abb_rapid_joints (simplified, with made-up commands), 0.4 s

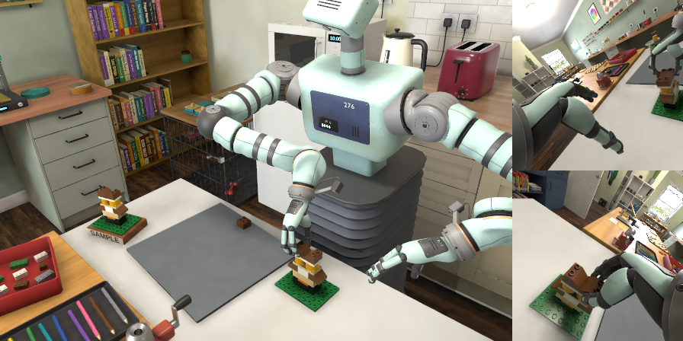R joints 93 21 -86 108 68 -97 150, 437 118 117, 2 27 -96, 100 -3 1, 30, tips 13 16 105, 19 58 106, 3 58 105. L joints 5 74 13 109 125 -62 -2, 465 357 200, 10 -39 -91, -82 48 -30, 81, tips 13 10 103, 18 -89 104, 3 -90 105. Torso joints 194. Base. Camera 1036 581 739, -62 -62 -48, -69 72 -5
T_ROB_R: MoveAbsJ [93.5,20.6,-85.6,107.5,68.3,-97.4,150.5], v10, fine, tool0;
T_ROB_R: g_MoveTo 30.0;
T_ROB_R: Set_thumb [13.5,15.6,104.5];
T_ROB_R: Set_index [18.9,58.1,105.6];
T_ROB_R: Set_middle [3.2,58.5,104.7];
T_ROB_L: MoveAbsJ [4.6,73.8,13.2,108.5,125.3,-62.5,-2.4], v10, fine, tool0;
T_ROB_L: g_MoveTo 80.6;
T_ROB_L: Set_thumb [12.7,10.3,103.3];
T_ROB_L: Set_index [17.8,-89.0,104.3];
T_ROB_L: Set_middle [3.4,-89.5,105.3];
Set_torso [194.2];
Set_base [0.0,0.0,0.0];

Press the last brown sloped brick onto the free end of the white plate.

T_ROB_R: MoveAbsJ [95.1,22.6,-84.2,109.9,71.1,-98.8,150.8], v50, fine, tool0;
T_ROB_R: g_MoveTo 59.3;
T_ROB_R: Set_thumb [12.5,0.7,104.6];
T_ROB_R: Set_index [17.9,76.6,105.7];
T_ROB_R: Set_middle [3.1,76.2,105.8];
T_ROB_L: MoveAbsJ [4.6,73.8,13.2,108.6,125.2,-62.4,-2.4], v10, fine, tool0;
T_ROB_L: Set_thumb [12.7,10.2,103.3];
T_ROB_L: Set_middle [3.4,-89.4,105.3];
Set_base [0.1,0.2,0.0];
